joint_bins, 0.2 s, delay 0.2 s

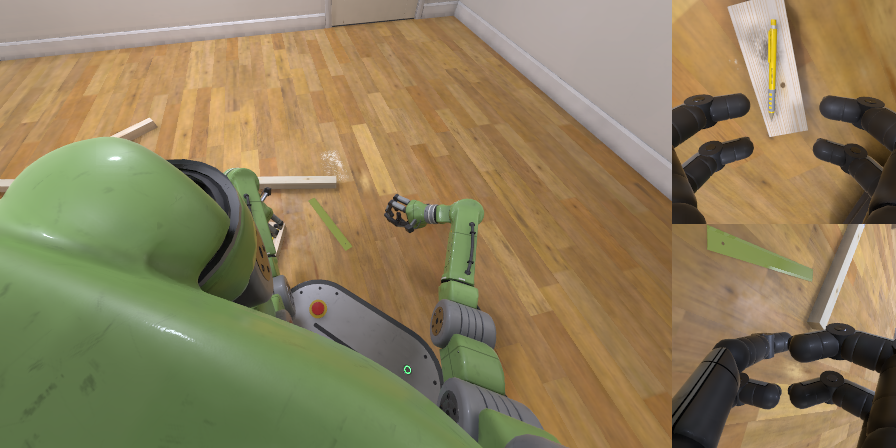R joints -13 12 32 48 82 -101 -37, 544 106 195, -4 78 -63, 20 62 76, 0, tips 0 0 146, 18 11 108, -18 11 108, -18 -11 108. L joints 52 -32 59 83 53 -139 101, 276 450 171, 1 1 -100, 18 -98 -1, 46, tips 18 31 131, 18 -31 131, -18 -31 131, -18 31 131. Torso joints 48. Camera 87 36 878, 42 26 -87, 53 -85 0

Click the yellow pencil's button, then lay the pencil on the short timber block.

128 128 128 128 128 128 128 0 128 128 128 128 128 128 128 128 128 128 128 128 128 128 128 128 128 128 128 92 128 128 128 128 128 128 128 128 128 128 128 128 128
